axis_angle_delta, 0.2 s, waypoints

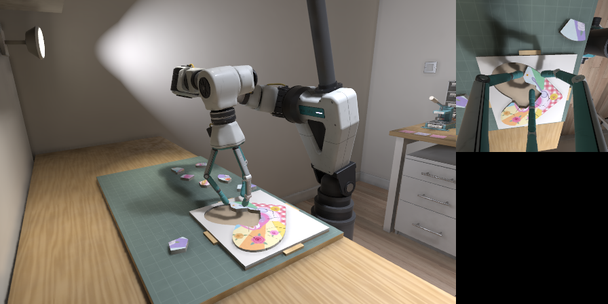R 476 121 850, -13 6 -99, -90 40 14, 46, tips 0 -29 200, 26 15 199, -26 15 200. Base. Camera 770 706 1169, -40 -87 -28, -90 43 -3

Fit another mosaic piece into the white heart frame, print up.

position: -0.1 -0.1 2.0; rotation: -0.41 -0.91 0.00 7.2; gripper: 4.6; thumb: 0.0 0.1 -0.1; index: 0.0 0.0 0.0; middle: 0.1 -0.1 0.0
base: 0.0 0.0 0.0
